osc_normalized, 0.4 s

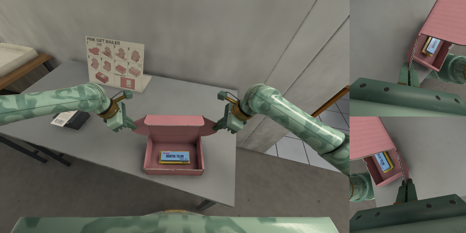R 437 -170 966, 13 40 -91, 95 -30 0, 2. L 444 170 966, 12 -40 -91, -96 -27 0, 2. Base. Head 0 52. Camera 116 0 1447, 62 0 -79, 0 -100 0

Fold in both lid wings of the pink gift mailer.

[-0.021, 0.069, 0.001, 0.002, -0.002, -0.658, 0.99, -0.018, -0.069, 0.000, 0.001, -0.010, 0.658, 1.00, 0.000, 0.000, 0.000, 0.000, 0.000]
